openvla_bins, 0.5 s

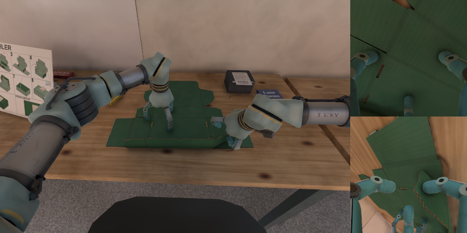R 189 47 613, -9 24 97, -78 59 -22, 48, tips 0 -31 133, 28 17 133, -28 16 133. L -53 4 718, 0 71 70, 51 -60 61, 113, tips 0 64 147, 56 -33 147, -56 -32 147. Base. Head 2 45. Camera 524, 0 -71 -70

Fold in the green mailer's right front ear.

104 115 137 128 78 79 84 128 128 128 127 128 128 128 128 128 128 128 128 128 128 128 200 128 128 127 127 129 128 128 128 128 128 128 128 128 128
